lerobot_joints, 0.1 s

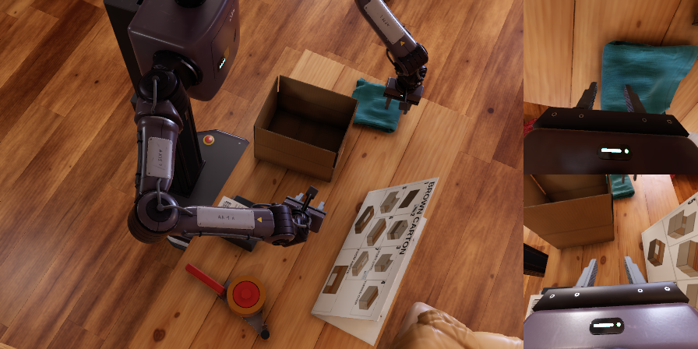R joints 99 72 -122 103 -38 34 -138, 459 -224 191, 5 71 -71, 100 -7 0, 50. L joints 84 20 -127 48 -54 20 -141, 607 249 42, 0 0 -100, -100 -4 0, 50. Torso joints 794. Base. Camera 535 -817 1624, -15 39 -91, 94 35 0
{"right_j1.pos": 99.2, "right_j2.pos": 72.3, "right_j3.pos": -122.3, "right_j4.pos": 103.0, "right_j5.pos": -38.0, "right_j6.pos": 33.8, "right_j7.pos": -138.2, "right_grip.pos": 45, "left_j1.pos": 83.7, "left_j2.pos": 19.6, "left_j3.pos": -127.4, "left_j4.pos": 48.3, "left_j5.pos": -54.3, "left_j6.pos": 20.0, "left_j7.pos": -140.5, "left_grip.pos": 45, "t1.pos": 794.3, "forward.pos": 0.0, "left.pos": 0.0, "turn_left.pos": 0.0}

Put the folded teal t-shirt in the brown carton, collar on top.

{"right_j1.pos": 99.2, "right_j2.pos": 72.3, "right_j3.pos": -122.3, "right_j4.pos": 103.0, "right_j5.pos": -37.9, "right_j6.pos": 33.8, "right_j7.pos": -138.2, "right_grip.pos": 45, "left_j1.pos": 82.6, "left_j2.pos": 19.0, "left_j3.pos": -127.7, "left_j4.pos": 47.0, "left_j5.pos": -53.6, "left_j6.pos": 20.2, "left_j7.pos": -140.6, "left_grip.pos": 45, "t1.pos": 794.3, "forward.pos": -0.1, "left.pos": 0.1, "turn_left.pos": 0.0}
